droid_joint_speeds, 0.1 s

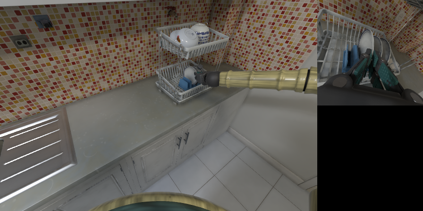R joints 113 51 54 105 -156 -38 -100, 942 -284 1044, 91 9 -41, 19 -96 20, 5. Torso joints 640. Base. Camera 134 -3 1495, 74 -1 -67, -2 -100 0

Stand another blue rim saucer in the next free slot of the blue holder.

[-0.09, -0.06, 0.02, -0.09, -0.08, 0.02, 0.07, 1.00, 0.000, 0.000, 0.000, 0.00]
